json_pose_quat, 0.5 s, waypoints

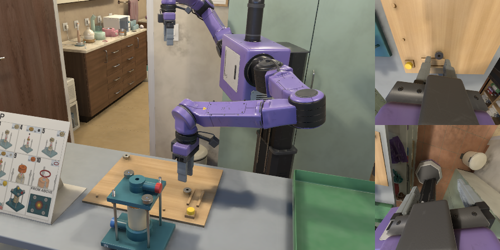R 359 -225 399, 0 0 -100, 0 -100 0, 94. L 381 391 85, 0 1 -100, -58 -81 -1, 33. Base. Camera 552 1303 676, -17 -90 -41, -98 18 3
{"right": {"position": [0.359, -0.225, 0.399], "rotation": [0.000, -1.000, 0.000, 0.000], "gripper": 0.094}, "left": {"position": [0.381, 0.391, 0.085], "rotation": [0.004, -0.952, 0.306, -0.001], "gripper": 0.033}, "base": [0.000, 0.000, 0.000]}

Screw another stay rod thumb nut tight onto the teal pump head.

{"right": {"position": [0.360, -0.225, 0.399]}, "left": {"position": [0.379, 0.387, 0.048], "rotation": [0.002, -0.977, 0.214, -0.002]}}
